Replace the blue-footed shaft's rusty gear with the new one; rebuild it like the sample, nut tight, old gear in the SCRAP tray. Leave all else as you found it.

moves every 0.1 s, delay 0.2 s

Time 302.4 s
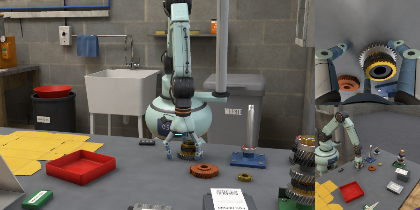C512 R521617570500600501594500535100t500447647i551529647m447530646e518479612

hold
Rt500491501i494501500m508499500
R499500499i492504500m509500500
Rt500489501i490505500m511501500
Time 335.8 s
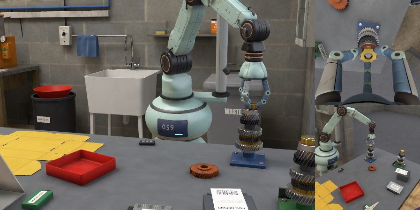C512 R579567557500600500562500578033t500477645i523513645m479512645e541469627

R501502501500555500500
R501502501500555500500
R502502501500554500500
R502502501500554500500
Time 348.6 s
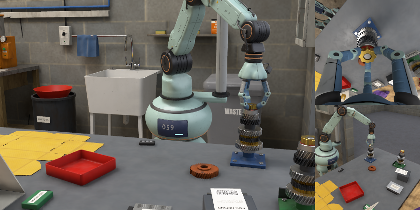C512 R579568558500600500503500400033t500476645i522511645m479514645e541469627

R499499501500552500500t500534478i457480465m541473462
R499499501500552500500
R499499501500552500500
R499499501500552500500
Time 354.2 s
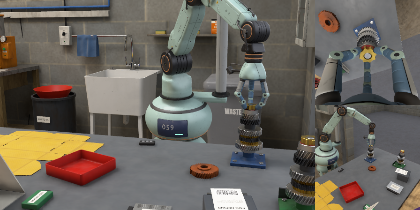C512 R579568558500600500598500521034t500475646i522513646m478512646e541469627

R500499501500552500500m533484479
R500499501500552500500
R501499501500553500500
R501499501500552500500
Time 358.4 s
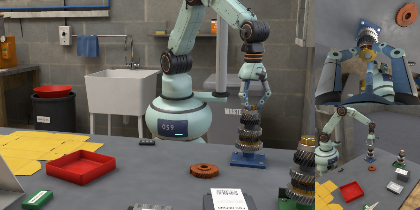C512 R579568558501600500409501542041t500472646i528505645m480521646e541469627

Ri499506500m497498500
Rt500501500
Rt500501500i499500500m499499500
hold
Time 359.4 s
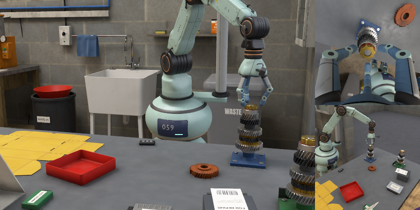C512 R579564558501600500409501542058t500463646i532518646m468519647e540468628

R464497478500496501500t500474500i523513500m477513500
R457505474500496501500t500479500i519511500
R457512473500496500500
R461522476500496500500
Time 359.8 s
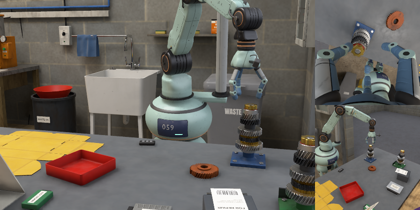C512 R569558552500600500407500537086t500448647i544525647m456526647e536467627

R465533479500496500500
R471540482499496500500
R475544485499496501500
R477545487500496501500
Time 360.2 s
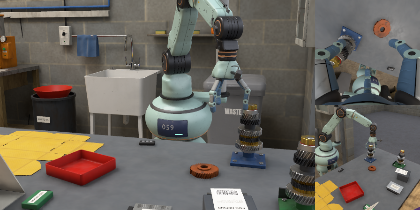C512 R552567542501600500405501531111t500437647i555532647m445532647e531473619

R478545487500496500500
R481538488499496500500
R485530491499497500500
R490520494
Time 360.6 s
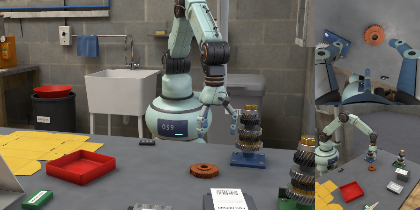C512 R542587535500600501403500525111t500436647i555532647m445532647e528482610

R494512496
R497506498
hold
R500500500500499500500
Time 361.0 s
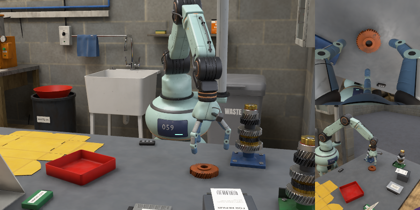C512 R537596532500600500403500522111t500436647i555532647m445532647e526488605

hold
hold
R500500500
hold
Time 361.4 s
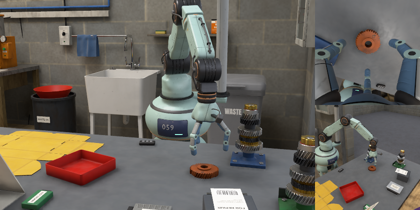C512 R537597532500600500402500522111t500436647i555532647m445532647e526488605

hold
R499509500
R499519500
R498528500
R498532500
R499529500
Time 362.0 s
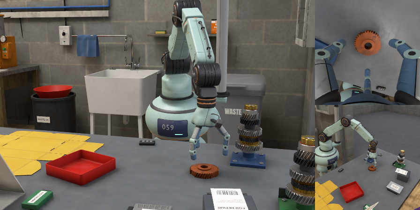C512 R536602532500600500402500522111t500436647i555532647m445532647e526490603

R499523500
R500518500
R500514500
R500508500
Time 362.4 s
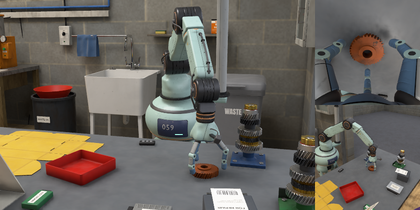C512 R536614532500600500402500522111t500436647i555532647m445532647e526497599

hold
hold
Rt500509500i495497500m505497500
Rt500515500i489494500m510494500
Rm510494500
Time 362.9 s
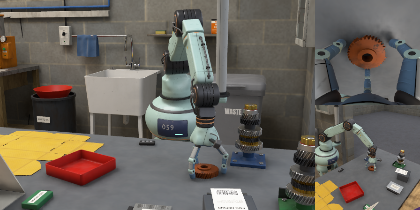C512 R536617532500600500402500522111t500436647i555532647m445532647e526499598

Rt500507500i489494500m510494500
Rt500497500i496498500m504497500
Rt500515499i475486496m525485496
R500500500500501500500t500533493i456475484m544474484
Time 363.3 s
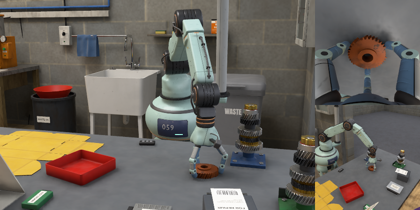C512 R536617532500600500402500522091t500447647i546527647m453527647e527499598

Rt500543487i448471474m553470474
Rm552471475
Ri450471475
Rt500540488
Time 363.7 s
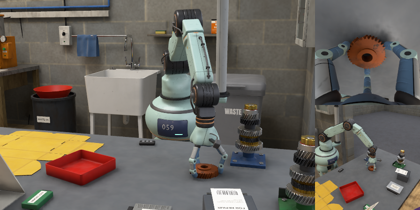C512 R536617532500600500403500522087t500448647i544525647m455525647e526499598

hold
Rm551470475
R500498500
R500491500500502500500
R498484500500504500500
R491477499499505500500
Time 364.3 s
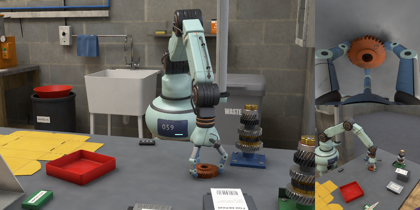C512 R536617532500600500403500522086t500449646i544525647m455526647e527499598

R480474500500506500500
R466475500500507500500
R456478499500508500500
R451481499500508500500
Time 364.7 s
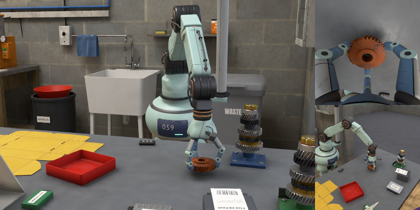C512 R532610532500600500404500529086t500449646i544525647m455526647e524494601

R450482499500507500500
R449483499500507500500
R450482499500508501500
R450482499500508501500
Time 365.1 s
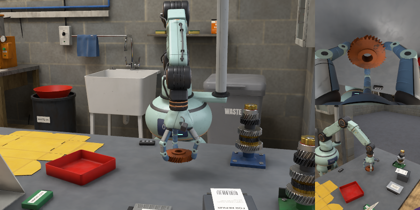C512 R512602531501600500408501540086t500449646i544525647m455526647e514490603

R450482499500508500500i451469474
R450484499500508500500
R450486499500508501500
R448488499500508501500
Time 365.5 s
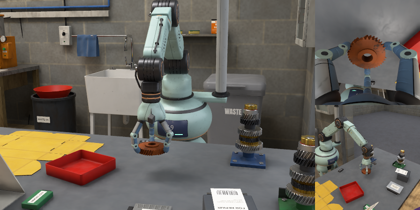C512 R489595530501600500414501551086t500449646i544525647m455526647e504490605

R448490499500507500500
R448493499500507500500
R448493499500508501500
R449494499500508501500
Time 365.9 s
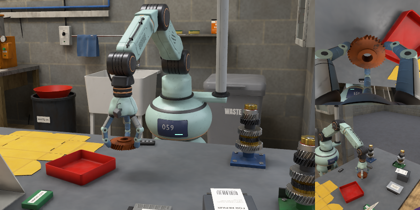C512 R467591530501600500420500560086t500448646i544525647m455526647e494494605

R451494499500507501500
R457495500500506500500
R466495500499505500500
R478495499499504501500
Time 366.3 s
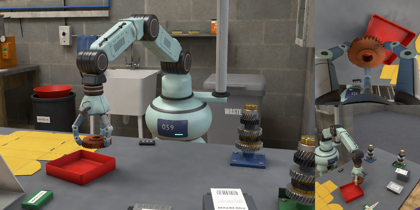C512 R445589529500600500428500569086t500448646i544525647m455526647e483504604

R488496499m550469474
R495497500500501500500
R497497500
hold
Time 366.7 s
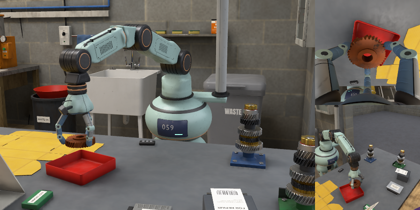C512 R434589529500600500432500573086t500448646i544525647m455526647e477512603

R500497501
hold
hold
hold
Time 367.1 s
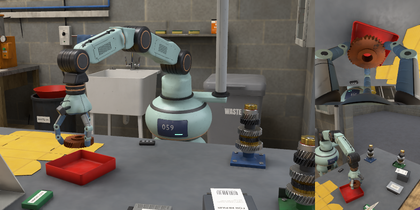C512 R433589529500600500432500573086t500448646i544525647m455525647e476513603

R499508507
R497519515500501500500
R495528520500502500500
R495531519500502500500
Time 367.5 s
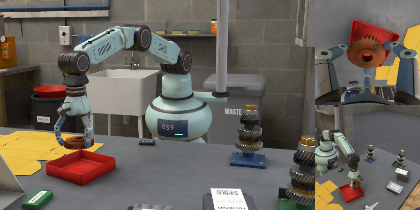C512 R433592531500600500432500574086t500448646i544524647m455525647e476512604

R497532513
R498529506
R499523502
R500518501
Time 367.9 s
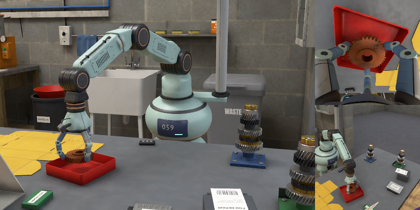C512 R431606537500600500434500575086t500448646i544524647m455525647e475511605

R501513500
R501509500
R500504500
R500500501
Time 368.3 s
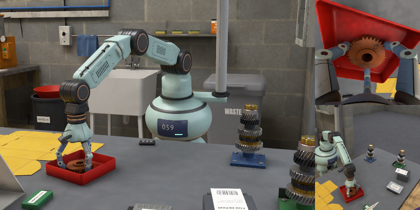C512 R431615537500600500434500575086t500448646i544524647m455525647e473516604

hold
hold
R500501500t500532493i461475485m540475485
Rt500511499i486491498m515491498
Rt500499500i501500500m499500500
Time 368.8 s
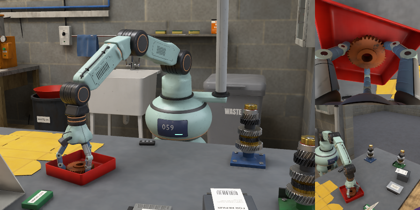C512 R431616537500600500434500575086t500448646i544524646m455525646e473517604

Rt500497500i503502500m498502500
Rt500496500i504502500m496503500
Rt500492500i508505500m493505500
Rm494504500
Rt500497500i504504500m497503500
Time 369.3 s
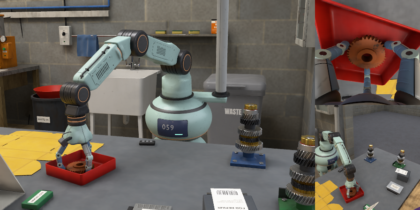C512 R431616537500600500434500575092t500445646i547526646m453526646e473517604

hold
hold
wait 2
R500489500
R500478500
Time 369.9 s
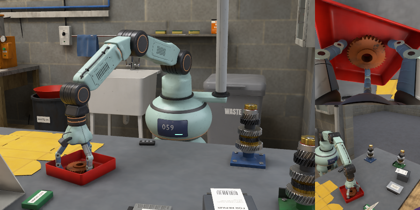C512 R431616537500600500434500575106t500439646i553531647m448531647e473517604

R501469501
R502465503t500496500i504502500m496502500
R505460508t500484500i514508500m486508500
R508458512t500480501i518510500m482510500
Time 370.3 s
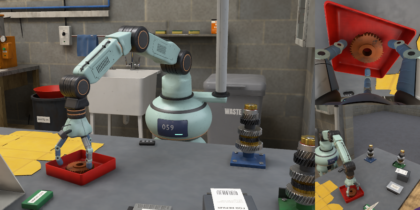C512 R431608537500600500434500575106t500439646i553531647m448531647e474512605

R510457516t500485500
R511457517t500493500
R511458517
R510461516
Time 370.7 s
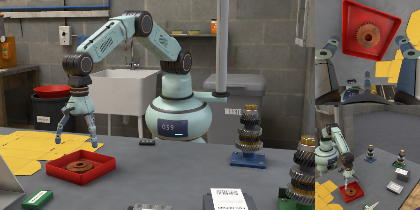C512 R434590542500600499434500575142t500420647i570540647m431540647e478497611

R508469513
R505479509
R502490504
hold
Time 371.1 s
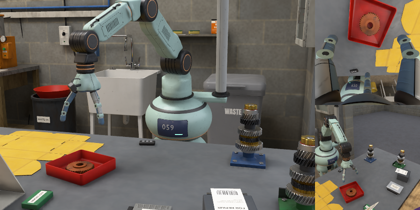C512 R438574549500600499434500575142t500418647i571541647m429541647e483484618

R500500499
hold
hold
hold
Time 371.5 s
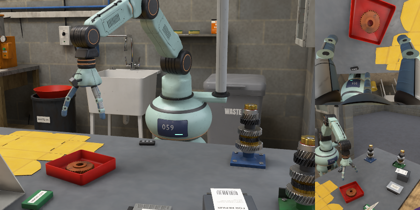C512 R439571550500600500434500575142t500418647i571541647m429541647e484482619

hold
hold
hold
hold
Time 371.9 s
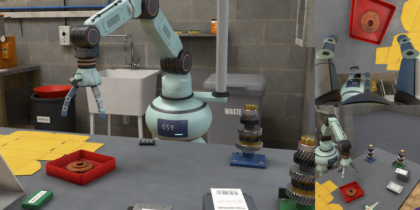C512 R439571550500600500434500575142t500418647i571541647m429541647e484482619

hold
hold
hold
hold
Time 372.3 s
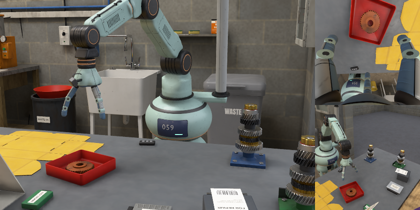C512 R439571550500600500434500575142t500418647i571541647m429541647e484482619

done
